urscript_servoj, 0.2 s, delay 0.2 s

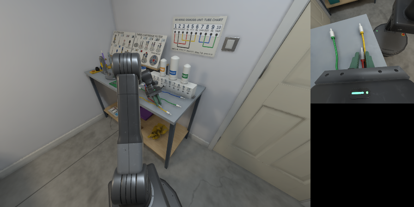R joints 19 47 68 -22 99 148, 466 -293 21, -62 -18 -77, -28 96 0, 18. Torso joints 279. Camera -89 -34 513, 72 -30 -62, -38 -92 0
servoj([0.3353, 0.8224, 1.1860, -0.3852, 1.7222, 2.5862])
rq_move(213)
set_torso([0.279])

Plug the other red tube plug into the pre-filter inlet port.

servoj([0.3569, 0.8538, 1.1409, -0.3964, 1.7260, 2.5622])
